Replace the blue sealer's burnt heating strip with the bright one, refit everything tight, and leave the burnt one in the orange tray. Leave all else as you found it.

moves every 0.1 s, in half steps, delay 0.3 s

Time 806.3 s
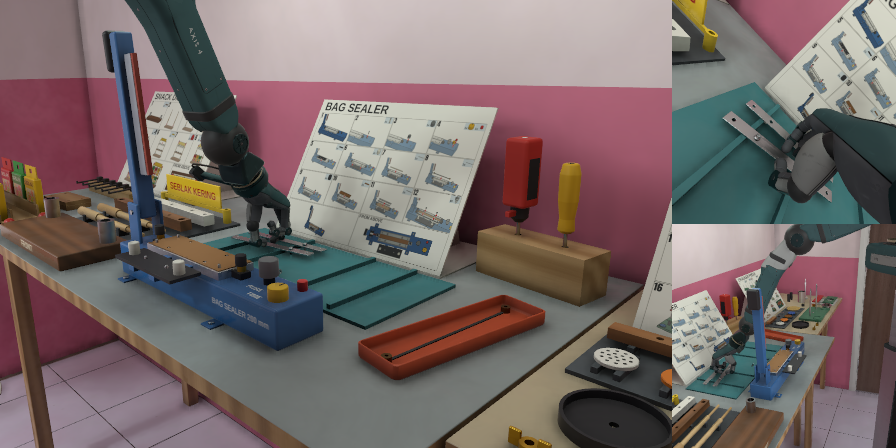C516 R467585508497600500562502578004t517532606i518559608m506544572e426457446

R500498500t500503498m500500497
R500494500
R500490500
R500484500m500501498
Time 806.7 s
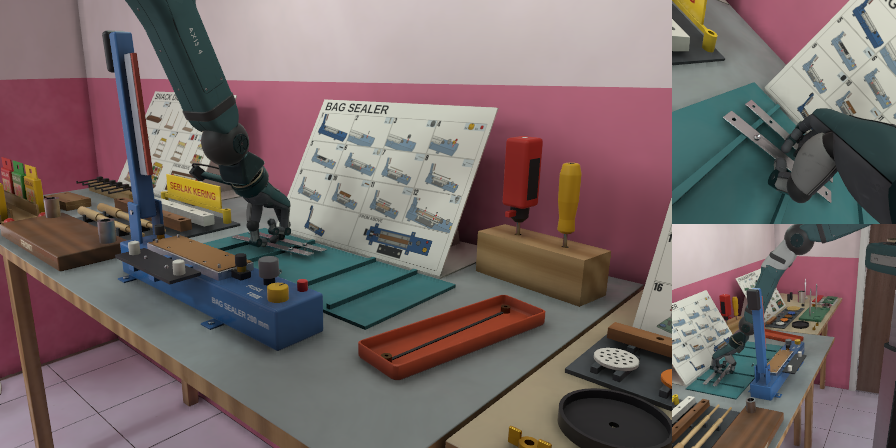C516 R467585508497600500562502578004t518532607i518559608m506544569e426457446

R500482500
R500484500
hold
R500496500
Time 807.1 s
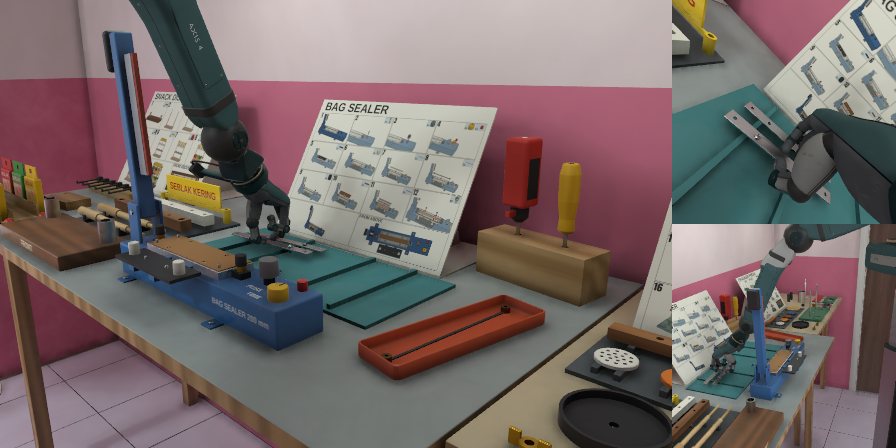C516 R467583508497600500562502578004t518532607i518559608m506544566e427453447

hold
hold
hold
R502490495
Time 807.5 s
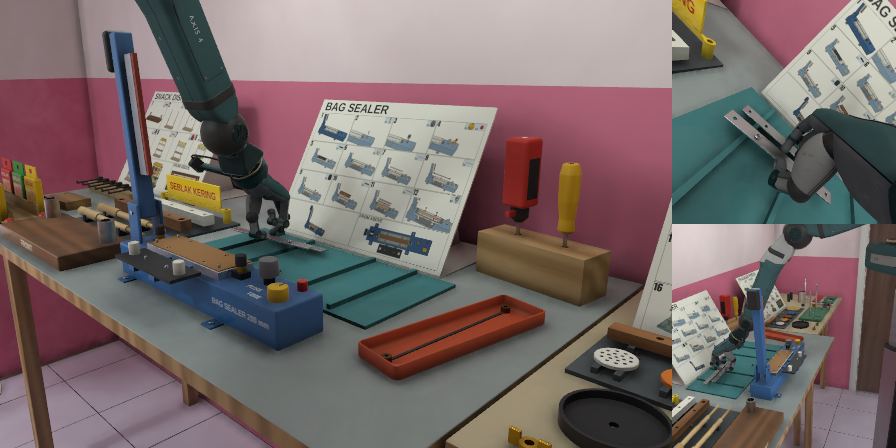C516 R467581508497600500562502578004t518532607i518559608m506545565e427452447

R503478488498500501500
R504466476498502501500
R504462467500504500500
R507462453500506500500
R509466440498508501500
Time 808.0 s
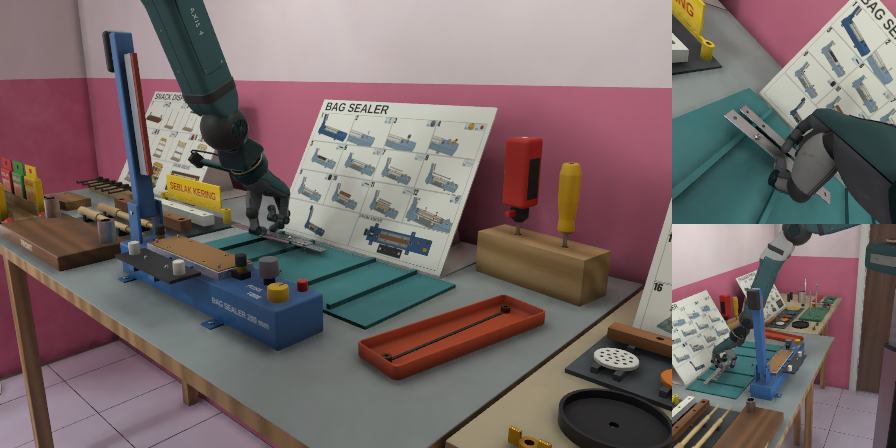C516 R467578506497600499563503578004t518532607i518559608m506545565e428449448

R508468432498510501500
R503470430499510503500
R494474430498508501500
R483478431498506501500
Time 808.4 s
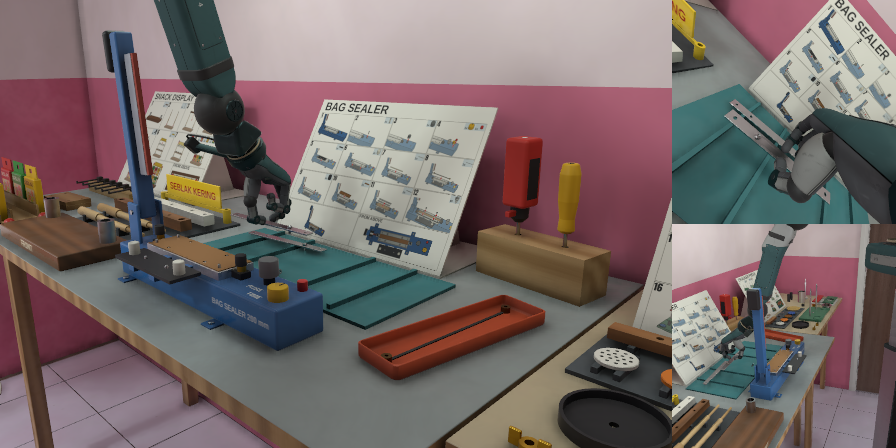C516 R469570494497600499567503574004t518532607i518559608m506545565e433435445

R471484434498506501500
R461486436
R456490439
R452492441
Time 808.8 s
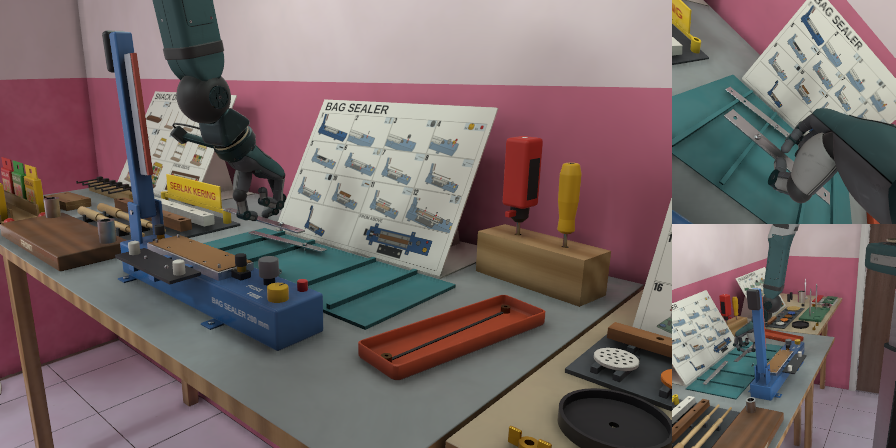C516 R466566482496600499570503571004t518532607i518559608m506545565e435428443

R450496446
R450502450
R458512462
R469520472
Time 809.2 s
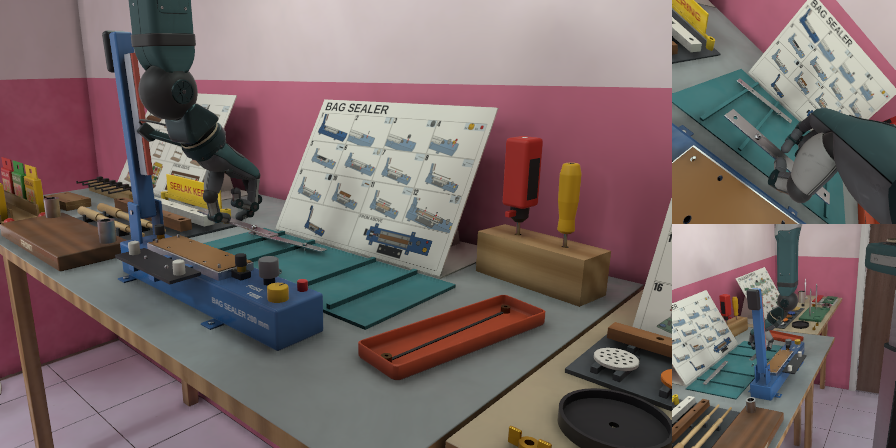C516 R456564468496600499571504570004t518532607i518559608m506545565e436422442

R482526486
R493524494
R500514500
R500504500500500500500
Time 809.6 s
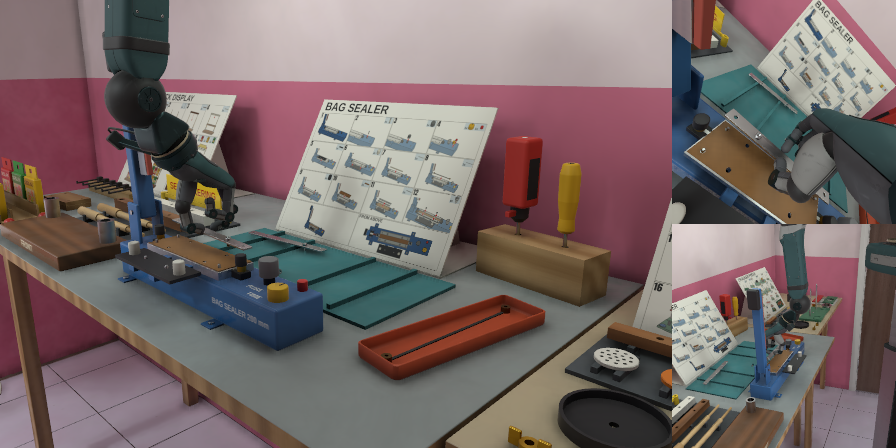C516 R449566462496600499571504570004t518532607i518559608m506545565e436424442

R500500500
hold
hold
R500504500
R500506500
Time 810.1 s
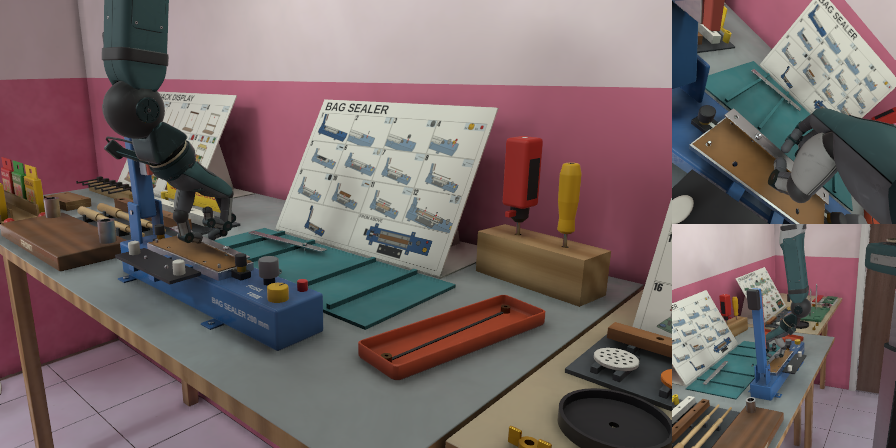C516 R449569462496600499571504570004t518532607i518559608m506545565e436427442

R500508500
R500508500
R500506500
hold
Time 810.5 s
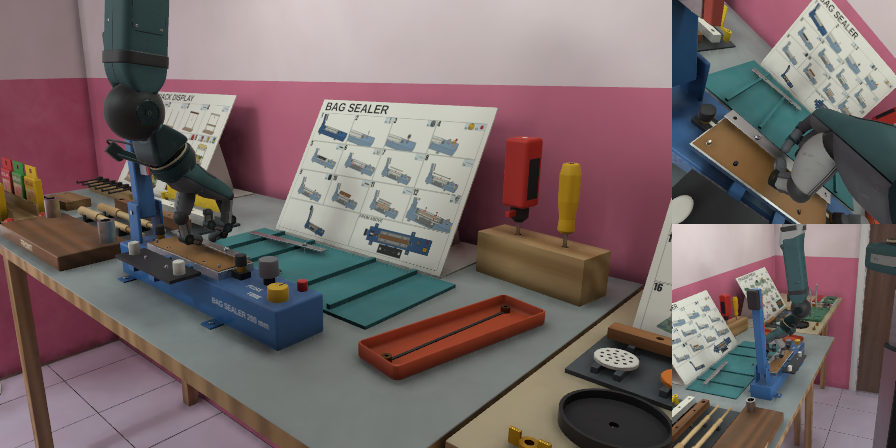C516 R449570462496600499571504570004t518532607i518559608m506545565e436428442

hold
R500500500i501496499
Rt500501500i500499500
Rt500499500i500501500
Rt500496501i499503499
